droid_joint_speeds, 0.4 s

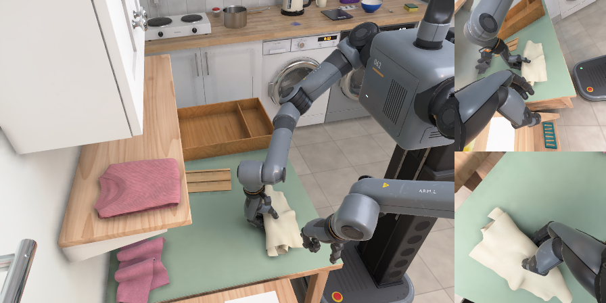R joints 52 8 -63 70 57 -90 64, 471 84 849, -71 -2 -71, 71 1 -71, 18, tips 17 30 124, 25 64 124, 6 64 124, -14 61 121. L joints 12 104 -34 135 96 -41 -27, 393 296 962, -10 19 -98, -43 88 21, 43, tips 17 -17 124, 26 -77 125, 6 -76 125, -13 -40 67. Torso joints 736. Base. Camera 681 720 1699, -9 -76 -64, -99 16 -5

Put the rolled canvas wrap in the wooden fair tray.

[0.06, -0.09, 0.06, -0.24, 0.15, -0.04, -0.14, 0.97, -0.001, 0.004, 0.000, 0.000, 0.000, 0.000, 0.000, 0.000, 0.000, 0.001, -0.003, 0.001, 0.00, 0.00, 0.00, 0.00, 0.00, 0.00, 0.00, 0.56, 0.000, 0.000, 0.000, 0.000, 0.000, 0.000, 0.000, 0.000, 0.000, 0.000, 0.000, 0.000, 0.000, 0.000, 0.000, 0.000]
